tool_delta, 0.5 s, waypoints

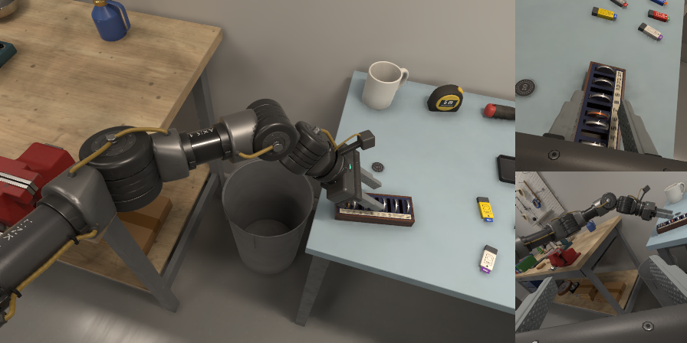R 116 476 -167, -32 7 94, 90 34 28, 110. L 224 650 383, 76 64 -8, -11 0 -99, 42. Camera 708, -2 83 56, 100 2 0

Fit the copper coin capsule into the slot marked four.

R500499500 L485500512500500500500
